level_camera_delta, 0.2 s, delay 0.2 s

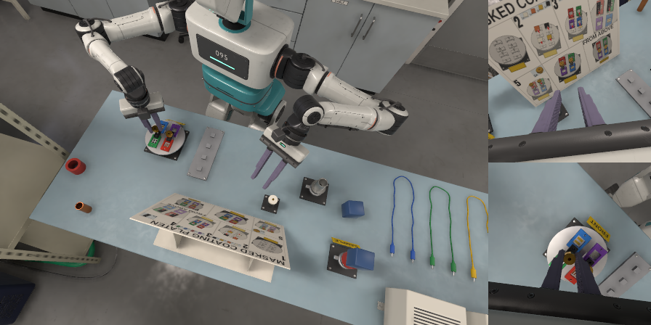R -301 818 494, 0 100 0, 96 0 28, 23. L 83 719 258, -39 82 -43, -74 0 67, 36. Base. Camera 910, 4 92 40, 100 -4 0

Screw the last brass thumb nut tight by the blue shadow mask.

R498509501500500500477 L500500500 B500500500
